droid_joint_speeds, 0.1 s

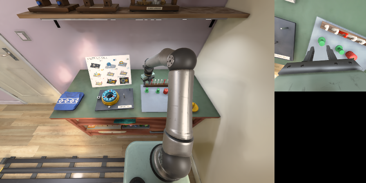R joints 5 41 17 90 -14 51 -10, 612 61 112, 0 0 -100, 44 -90 0, 42. Torso joints 518. Base. Head 0 50. Camera 10 150 725, 64 0 -77, 0 -100 0

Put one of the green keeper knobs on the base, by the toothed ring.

[-0.06, 0.13, -0.08, 0.00, -0.08, -0.11, 0.02, 0.62, 0.000, 0.000, 0.000, 0.00, 0.00, 0.00]
